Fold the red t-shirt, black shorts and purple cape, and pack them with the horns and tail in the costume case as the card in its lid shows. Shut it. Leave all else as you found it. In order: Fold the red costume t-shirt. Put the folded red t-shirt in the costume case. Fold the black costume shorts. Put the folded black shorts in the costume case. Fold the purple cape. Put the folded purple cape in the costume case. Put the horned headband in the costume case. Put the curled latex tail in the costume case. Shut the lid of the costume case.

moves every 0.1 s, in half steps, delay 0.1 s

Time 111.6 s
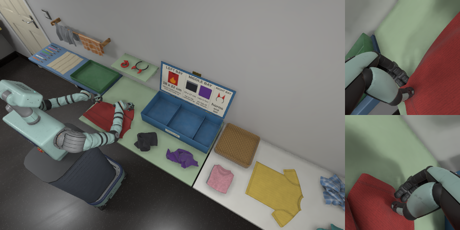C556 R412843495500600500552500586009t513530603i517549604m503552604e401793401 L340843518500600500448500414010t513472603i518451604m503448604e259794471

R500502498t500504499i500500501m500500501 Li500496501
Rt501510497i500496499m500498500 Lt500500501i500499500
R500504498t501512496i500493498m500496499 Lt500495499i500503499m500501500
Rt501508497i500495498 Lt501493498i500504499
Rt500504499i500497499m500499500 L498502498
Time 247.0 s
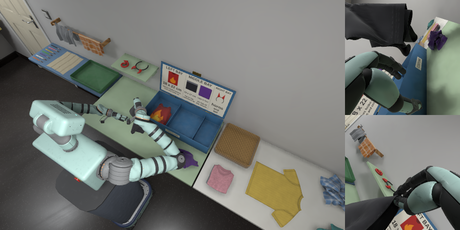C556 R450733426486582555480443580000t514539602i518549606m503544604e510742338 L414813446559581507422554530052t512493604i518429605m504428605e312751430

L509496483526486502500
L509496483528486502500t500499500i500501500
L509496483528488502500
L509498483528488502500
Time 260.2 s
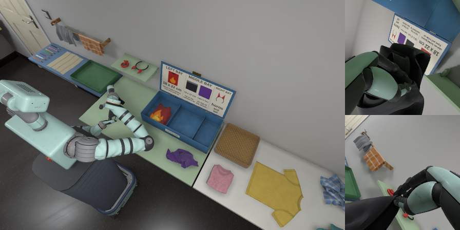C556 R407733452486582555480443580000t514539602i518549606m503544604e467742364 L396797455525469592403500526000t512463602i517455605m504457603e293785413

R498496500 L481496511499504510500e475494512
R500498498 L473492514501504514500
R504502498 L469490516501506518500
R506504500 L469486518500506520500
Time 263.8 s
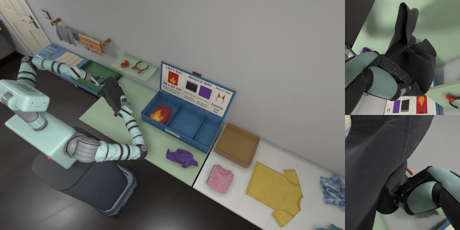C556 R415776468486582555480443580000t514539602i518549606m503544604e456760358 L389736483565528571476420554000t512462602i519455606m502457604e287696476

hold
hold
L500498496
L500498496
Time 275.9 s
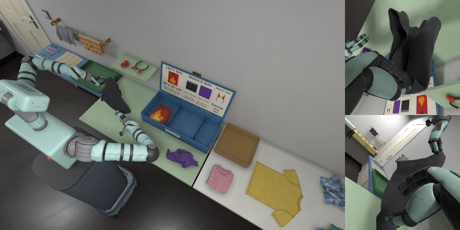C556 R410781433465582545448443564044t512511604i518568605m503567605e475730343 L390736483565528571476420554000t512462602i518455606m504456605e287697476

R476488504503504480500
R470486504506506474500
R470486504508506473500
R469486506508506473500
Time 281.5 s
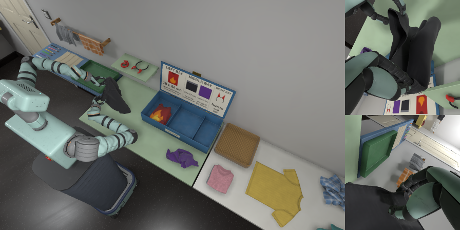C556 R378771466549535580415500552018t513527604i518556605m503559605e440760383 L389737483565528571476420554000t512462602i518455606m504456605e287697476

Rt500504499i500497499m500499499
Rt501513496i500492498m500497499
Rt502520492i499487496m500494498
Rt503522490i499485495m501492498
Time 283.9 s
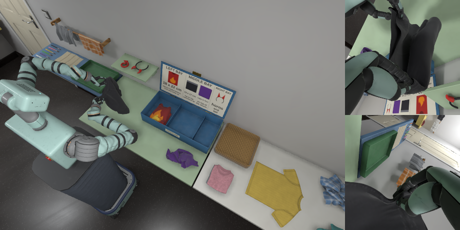C556 R378771466549535580415500552000t509541601i519546604m504551605e440760383 L389737483565528571476420554000t512462602i518455606m504456605e287697476

R513492491497494492500 L494502502
R519490491495490490500 L490504505498500502500
R521488492491488487500 L487506511496500502500
R525486494491488485500 L485506513494502502500
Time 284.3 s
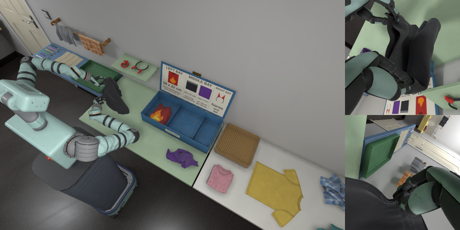C556 R381770465547534581412508547000t509541601i519546604m504551605e446754384 L388738485565530570476420555000t512462602i518455606m504456605e285697476

R526486496491486485500 L485506513
R526484498491486485500 L485508513496500502500
R526484500491486485500 L485508513496500502500
R526484502491486485500 L485508515496502502500
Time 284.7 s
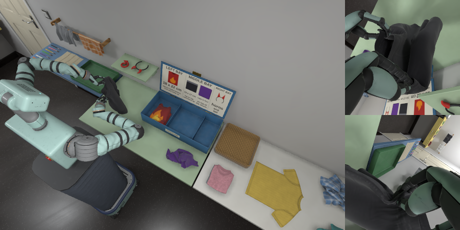C556 R387767465542535584409521537000t509541601i519546604m504551605e454743385 L384740488565533569478422559000t512462602i518455606m504456605e281698475

R526482504491486485500 L485506517496502500500
R526482506491486485500 L483506517496500500500
R527480508491488483500 L483508519496500502500
R531480510489488483500 L482508521496500502500
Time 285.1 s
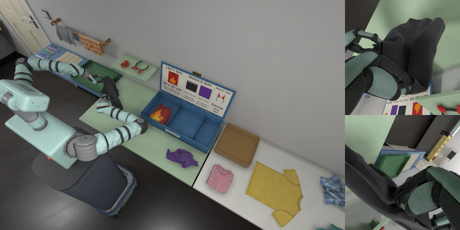C556 R392765467537536586409532526000t509541601i519546604m504551605e458733387 L381742492565535567478424561000t512462602i518455606m504456605e278698474

R531480514489486485500 L484508521496502502500
R529478518491486485500 L484508521496502502500
R527478518491486485500 L484508521496500502500
R523478520491486485500 L485506519496500502500
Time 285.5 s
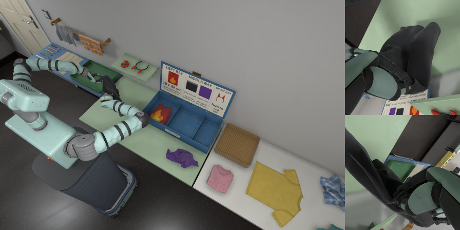C556 R398761470533538587412545514000t509541601i519546604m504551605e461718389 L378745497566538565480426564000t512462602i518455606m504457605e275699473

R518478523491488485500 L487506517496500502500
R518480523489488485500 L489506517496500502500
R518480523489486485500 L489508517496502500500
R518478523491486485500 L489508517496502500500
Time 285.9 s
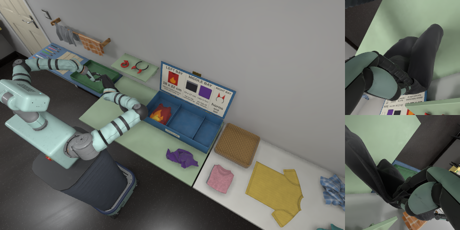C556 R403757477528541587417556500000t509541601i519546604m504551605e459700393 L374748503565541563481428567000t512462602i518455606m504457605e274701473

R516478525491486485500 L489506515496500502500
R516480525491486485500e470448520 L491506515496500502500
R518480523491488485500 L491506515496502502500
R517482519493490487500 L493504510
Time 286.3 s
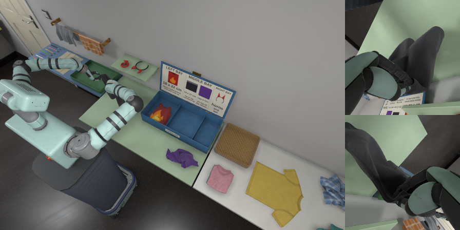C556 R407753483523544587425565487000t509541601i519546604m504551605e453689396 L372750507566544561482430569000t512462602i518455606m504457605e273702473

R509488513495494492500 L496504506498500500500
hold
R502496496500498498500
R502496496
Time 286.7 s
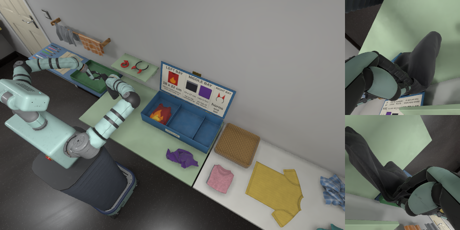C556 R408751486522546586429568482000t509541600i519545604m504551605e452688397 L371751509566545560482431570000t512462602i518455606m504457605e273703473

hold
hold
hold
hold
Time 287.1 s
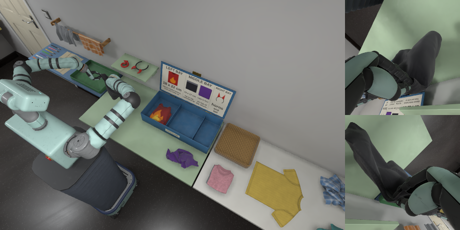C556 R409751486522545586429568482000t509541600i519545604m504551605e452688397 L371751509566545560482431570000t512462602i518455606m504457605e273703473

hold
hold
hold
hold
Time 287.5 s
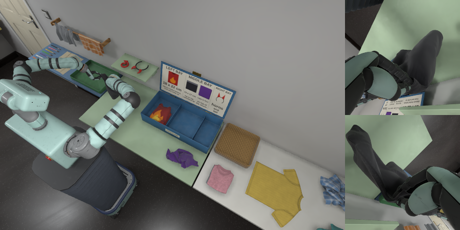C556 R409751486522545586429568482000t509541600i519545604m504551605e452689397 L371751509566545560482431570000t512462602i518455606m504457605e273703473

hold
hold
hold
hold
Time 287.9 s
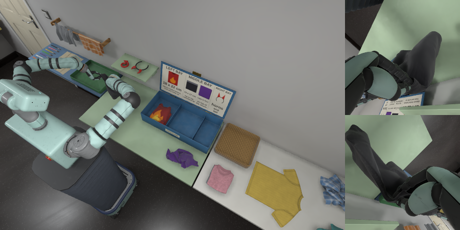C556 R409751486522545586429568482000t509541600i519545604m504551605e452689397 L371751509566545560482431570000t512462602i518455606m504457605e273703473

hold
hold
hold
hold
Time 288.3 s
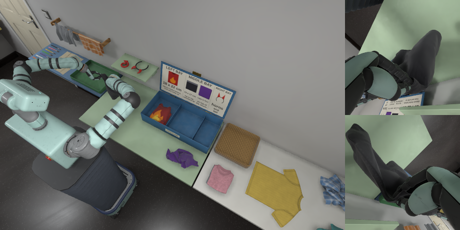C556 R409751486522545586429568482000t509541600i519545604m504551605e452689397 L371751509566545560482431570000t512462602i518455606m504457605e273703473

hold
hold
hold
hold
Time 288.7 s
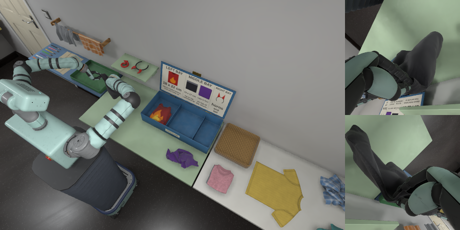C556 R409751486522545586429568482000t509541600i519545604m504551605e452689397 L371751509566545560482431570000t512462602i518455606m504457605e273703473

hold
hold
hold
hold
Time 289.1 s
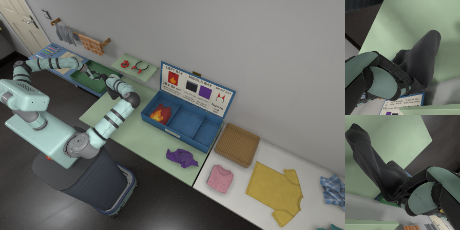C556 R409751486522545586429568482000t509541600i519545604m504551605e452689397 L371751509566545560482431570000t512462602i518455606m504457605e273703473

hold
hold
hold
hold
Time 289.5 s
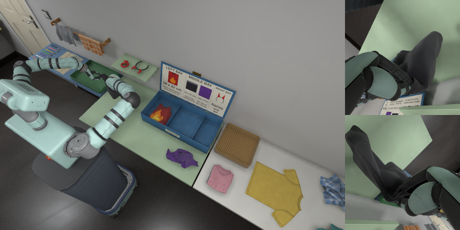C556 R409751486522545586429568482000t509541600i519545604m504551605e452689397 L371751509566545560482431570000t512462602i518455606m504457605e273703473

hold
hold
hold
hold
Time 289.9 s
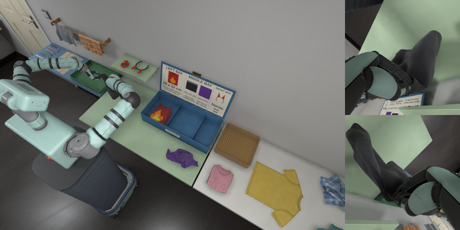C556 R409751486522545586429568482000t509541600i519545604m504551605e452689397 L371751509566545560482431570000t512462602i518455606m504457605e273703473

hold
hold
hold
hold
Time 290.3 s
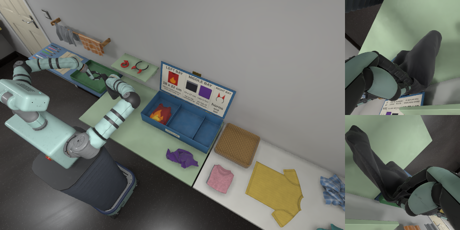C556 R409751486522545586429568482000t509541600i519545604m504551605e452689397 L371751509566545560482431570000t512462602i518455606m504457605e273703473

hold
hold
hold
hold
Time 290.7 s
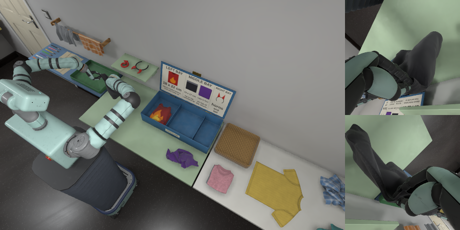C556 R409751486522545586429568482000t509541600i519545604m504551605e452689397 L371751509566545560482431570000t512462602i518455606m504457605e273703473

hold
hold
hold
hold
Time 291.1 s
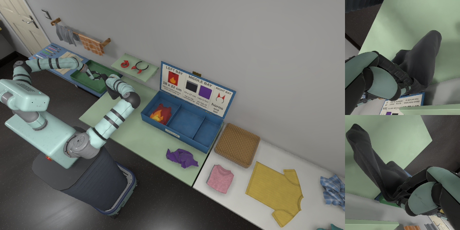C556 R409751486522545586429568482000t509541600i519545604m504551605e452689397 L371751509566545560482431570000t512462602i518455606m504457605e273703473

hold
hold
hold
hold
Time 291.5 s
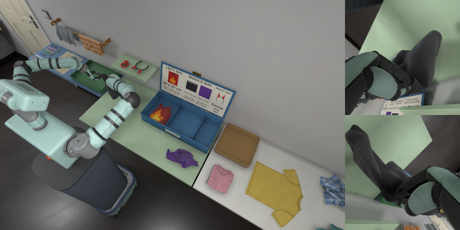C556 R409751486522545586429568482000t509541600i519545604m504551605e452689397 L371751509566545560482431570000t512462602i518455606m504457605e273703473

hold
hold
L500496496500500502500
R500500496496500500500 L500498496498500506500
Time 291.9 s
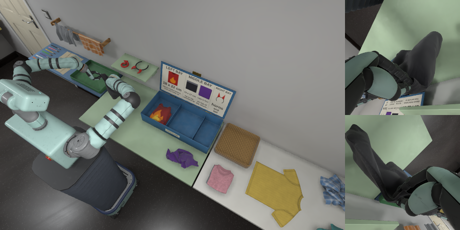C556 R409751486522545586429568482000t509541600i519545604m504551605e452689397 L371751509566545560482431570000t512462602i518455606m504457605e273703473

R500502494490500497500 L500502496497500510500
R500506496486500495500 L500506498497500514500
R500508496482500495500 L500508498497502518500
R500508496480500495500 L500508498496502522500
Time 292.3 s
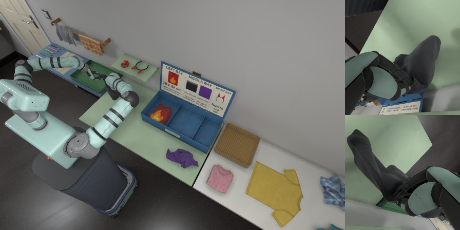C556 R409753486523552582431568476000t509541600i519545604m504551605e450689399 L371753509562552559489432572000t512462602i518455606m504456605e276702474

R500510496481498493500 L500508496498500522500
R500510494481498491500 L500510496500500520500
R500510494481500491500 L500510496500500522500
R500510496481500491500 L500508496500500522500
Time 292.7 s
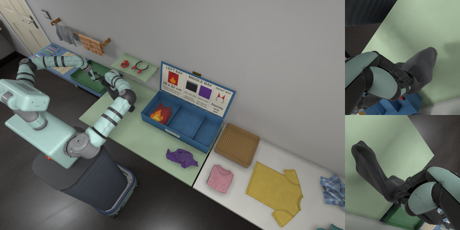C556 R409756485526562574436568465000t509541600i519545604m504551605e446689402 L370756509553562558500432573000t512462602i518455606m504456605e282700475

R500510496483500489500 L500508496500500522500
R500510496483500489500 L500510496500500520500
R500510496483500489500 L500510496502502520500e536488505
R500510494483500487500 L500510496504502522500
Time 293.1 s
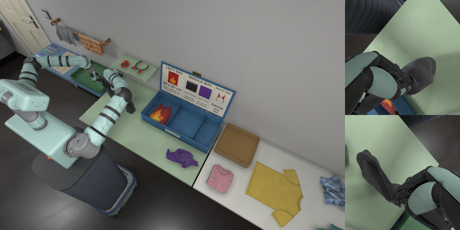C556 R409760485531570564441567455000t509541600i519545604m504551605e440691407 L370760509542570558512433573000t512462602i518455606m504456605e289699477

R500510494485500485500 L500510496504500522500
R500512496485498485500 L500510494506500521500
R498512496485498485500 L500510494506500521500
R498510496485500485500 L500510496506502521500
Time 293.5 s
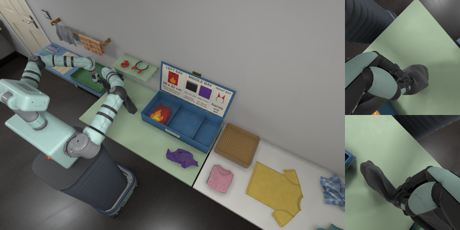C556 R409763485538574556449567446000t509541600i519545604m504551605e432693411 L369763509531574560523433570000t512462602i518455606m504456605e296697478

R500510496487500485500 L500510496507502519500
R500508494489500487500 L500508496507500515500
R500504494493500489500 L502504496505500512500
R500500496
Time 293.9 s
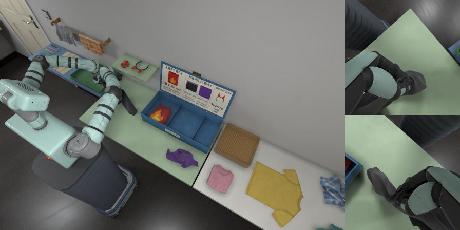C556 R409766484546574549456567440000t509541600i519545604m504551605e424696414 L369766509522574563533433567000t512462602i518455606m504456605e302697478

L500496496502500502500
hold
hold
hold
